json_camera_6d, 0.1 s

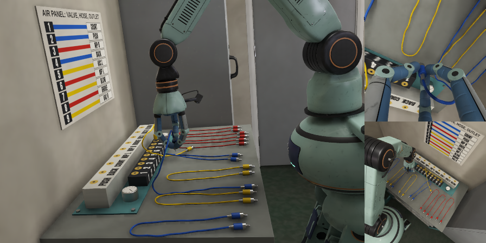R -22 62 922, 12 97 22, -13 24 -96, 7, tips 0 -19 145, 7 4 144, -7 4 144. Base. Camera 1271, -11 -96 -26
{"arm": {"position": [-0.022, 0.062, 0.922], "rotation": [0.984, -0.085, -0.155, -0.131, 0.239, -0.962], "gripper": 0.007, "thumb": [0.000, -0.019, 0.145], "index": [0.007, 0.004, 0.144], "middle": [-0.007, 0.004, 0.144]}, "base": [0.000, 0.000, 0.000]}

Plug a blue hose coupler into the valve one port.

{"arm": {"position": [-0.052, 0.065, 0.927], "rotation": [0.979, -0.162, 0.127, 0.151, 0.147, -0.978], "gripper": 0.000, "thumb": [0.000, -0.006, 0.139], "index": [-0.003, -0.004, 0.138], "middle": [0.002, -0.005, 0.137]}, "base": [0.000, 0.000, 0.000]}
